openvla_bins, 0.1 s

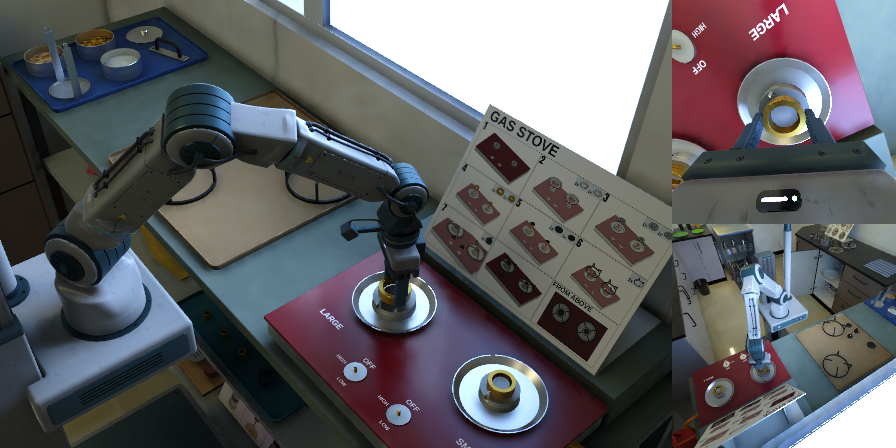R 107 113 1382, 0 75 66, -20 -65 74, 59. Base. Camera 1114, 0 -75 -66

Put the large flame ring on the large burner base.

128 130 130 128 128 128 110 128 128 128
